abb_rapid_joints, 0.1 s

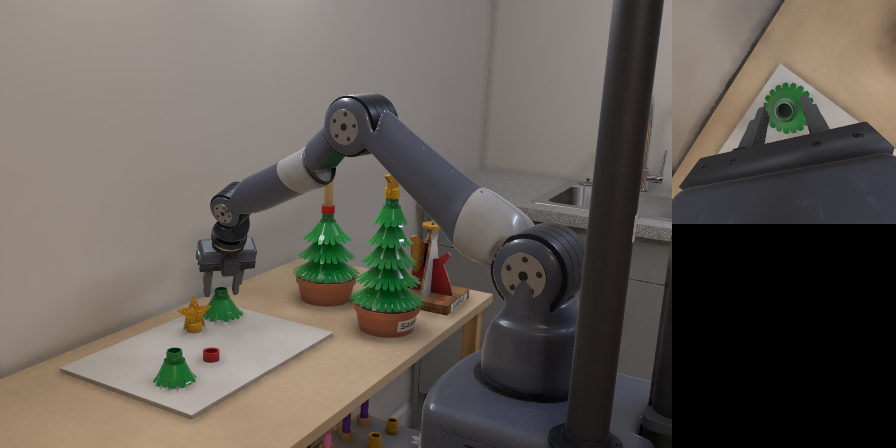R joints 6 67 50 -20 42 -136, 748 -120 66, 36 -27 -89, -61 -79 -1, 48. Torso joints 566. Base. Camera -239 1067 588, 50 -83 -24, -85 -52 3
MoveAbsJ [5.7,66.6,50.1,-20.1,41.8,-135.7], vmax, fine, tool0;
g_MoveTo 48.2;
Set_torso [566.5];
Set_base [0.0,0.0,0.0];

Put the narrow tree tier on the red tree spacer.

MoveAbsJ [5.7,66.6,50.0,-20.1,41.9,-135.8], vmax, fine, tool0;
g_MoveTo 9.5;
Set_base [0.1,0.2,0.0];
